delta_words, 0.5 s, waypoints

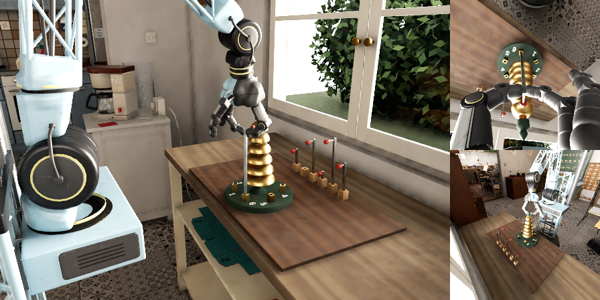R 54 288 942, 7 97 23, -81 -8 58, 1, tips 0 -15 157, 30 94 176, 0 10 159, -30 106 172. Base. Camera 529, -1 33 94, 100 2 0

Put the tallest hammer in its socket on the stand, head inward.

R right 1 down 5 tipaway 0 close 1t500508496i500500500m500487493r500503497 B500500500
